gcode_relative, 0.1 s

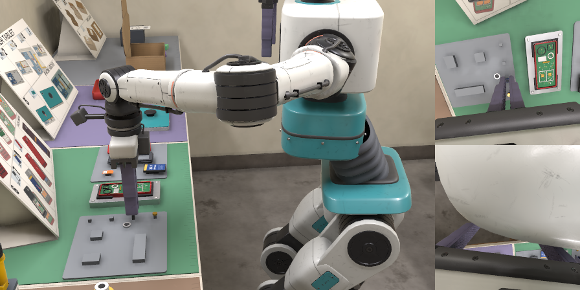R 185 -104 1059, 0 0 -100, 0 100 0, 128. L 418 362 835, 0 0 -100, 25 -97 0, 9. Base. Camera 88 1206 1371, 16 -90 -41, -99 -17 -1

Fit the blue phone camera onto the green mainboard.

T2 G91 G1 X11.2 Y-10.7 Z4.1 A0.1 B0.2 C0.2 S9.0
